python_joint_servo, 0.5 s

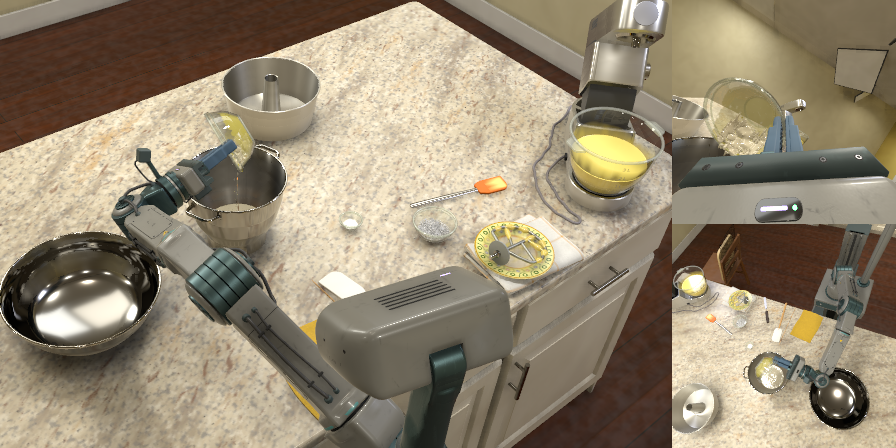R joints -18 60 -25 59 -85 90 -100, 737 -138 297, 4 -96 29, -82 14 56, 5. Torso joints 551. Camera -370 550 1312, 55 -48 -68, -63 -78 5
arm.servo_j([-0.315, 1.051, -0.441, 1.029, -1.479, 1.570, -1.739])
arm.gripper.move(0.005)
torso.move(0.551)

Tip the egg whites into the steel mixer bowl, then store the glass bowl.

arm.servo_j([-0.317, 1.060, -0.448, 1.026, -1.488, 1.575, -1.738])
arm.gripper.move(0.000)
